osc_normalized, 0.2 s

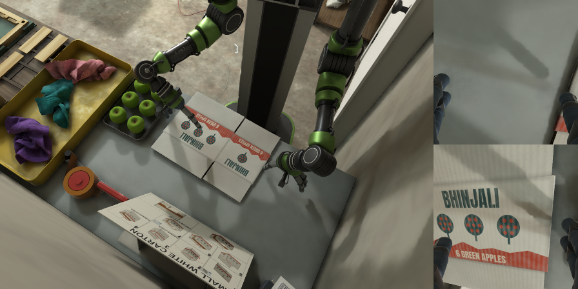R 330 -251 57, 6 25 -97, -23 -94 -26, 126, tips 0 -75 146, 12 74 147, -12 74 147. L 433 174 31, 0 4 -100, -24 -97 -4, 126, tips 0 75 146, 12 -74 147, -12 -74 147. Base. Camera 855 62 1062, -41 -14 -90, -30 95 -1

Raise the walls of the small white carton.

[-0.010, 0.018, -0.086, -0.002, 0.000, -0.012, -1.00, 0.000, 0.000, 0.000, 0.000, 0.000, 0.000, 0.000, 0.000, 0.000, 0.024, -0.004, -0.054, 0.000, 0.000, -0.019, -1.00, 0.000, 0.000, 0.000, 0.000, 0.000, 0.000, 0.000, 0.000, 0.000, 0.000, 0.000, 0.000]
